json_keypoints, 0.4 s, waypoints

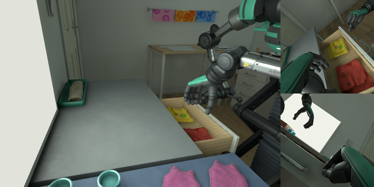R 210 -285 692, 82 17 -54, 53 12 84, 0, tips 15 43 124, 16 53 125, 6 44 72, -10 40 64, -21 39 58. L 382 -39 811, 0 0 -100, -7 100 0, 60, tips 15 -10 124, 21 -84 125, 4 -84 125, -12 -85 122, -28 -87 109. Base. Camera 731 447 1089, -22 -89 -39, -97 23 2
{"right": {"points": [111.3, -305.7, 756.9, 204.6, -286.1, 683.3, 215.2, -283.7, 700.1], "thumb": [14.8, 42.9, 124.2], "index": [16.4, 52.8, 125.4], "middle": [6.4, 43.8, 71.7], "ring": [-9.8, 40.0, 63.9], "little": [-21.1, 39.1, 57.7]}, "left": {"points": [382.4, -38.0, 931.3, 379.2, 1.1, 811.2, 384.5, -78.3, 811.5], "thumb": [14.9, -9.5, 124.2], "index": [20.8, -83.9, 125.3], "middle": [4.3, -84.3, 124.8], "ring": [-12.3, -84.8, 121.9], "little": [-27.9, -86.6, 109.4]}, "base": [0.0, 0.0, 0.000]}

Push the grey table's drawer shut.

{"right": {"points": [118.9, -302.7, 733.5, 213.1, -284.5, 660.7, 223.8, -282.2, 678.0], "thumb": [15.8, 45.8, 123.3], "index": [17.4, 49.3, 124.6], "middle": [6.4, 43.8, 67.6], "ring": [-9.7, 40.9, 60.8], "little": [-20.5, 39.6, 55.0]}, "left": {"points": [382.5, -38.0, 931.4, 379.2, 1.3, 811.2, 384.6, -78.5, 811.6], "thumb": [15.0, -8.9, 124.2], "index": [20.8, -84.1, 125.3], "middle": [4.4, -84.4, 124.8], "ring": [-12.2, -85.3, 121.9]}, "base": [0.0, 0.1, 0.000]}
